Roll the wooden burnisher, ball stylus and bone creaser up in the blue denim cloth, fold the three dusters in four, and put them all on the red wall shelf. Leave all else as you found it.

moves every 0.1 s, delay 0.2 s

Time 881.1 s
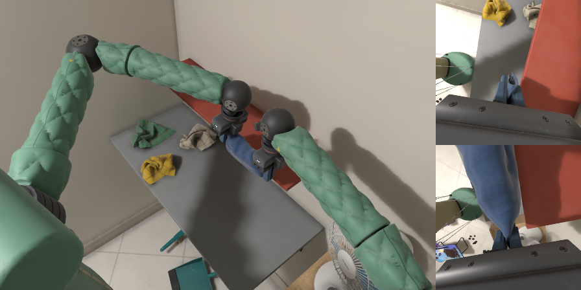C546 R536701411500600500578500563006e584658295 L502700452486597518578500563007e391639482

R523500516 L523501516
R523501516 L523502516
R523502516 L522502516
R520503515 L520502515
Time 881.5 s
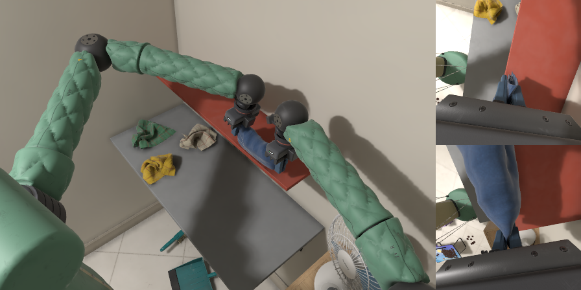C546 R545701419500600500578501563006e583659298 L512701460485597518578500563007e398638482

R517502512 L517501512
R513501509 L513500508e519501497
R508499505 L507499504
L503498501
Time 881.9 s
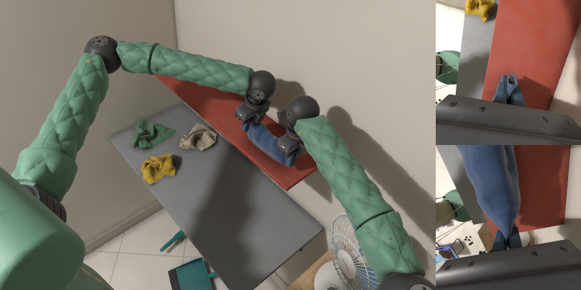C546 R554703426500600500578500563006e581659302 L521703467485597518578500563007e405640481

R500498499
L500498499
hold
hold
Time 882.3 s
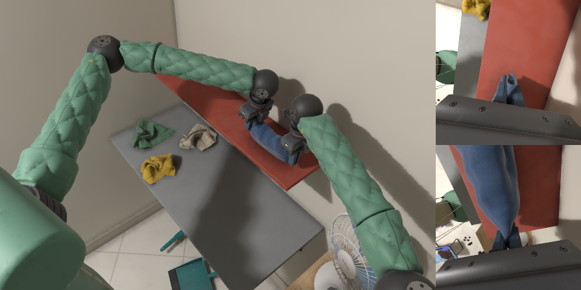C546 R556703427500600500578500563006e581659303 L523703469486597518578499563007e406639481

hold
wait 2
R499499498 L500499498
R499500498 L500500498
R500502498 L499502498
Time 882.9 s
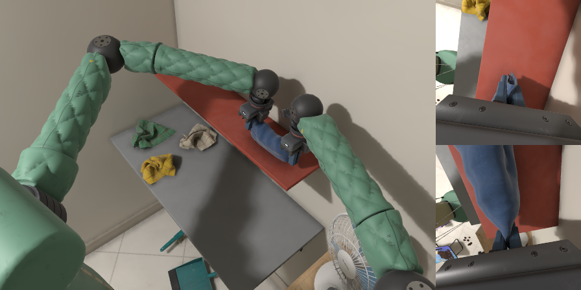C546 R556703428500600500578500563006e581659303 L523703469486597519578499563007e406639481

R500503499 L499503498
R500504499 L499503498
R499503498 L500503499
R499503498 L500503499
